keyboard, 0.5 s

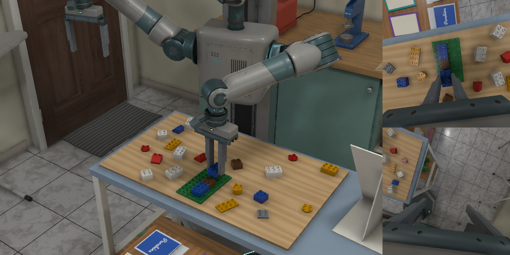R -392 739 1779, 0 100 0, -91 0 41, 128. L 48 950 1323, -1 100 0, -78 0 63, 30. Base. Camera 1009, -2 52 86, 100 3 0

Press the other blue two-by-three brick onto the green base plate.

L> a2 f15 s1 x12
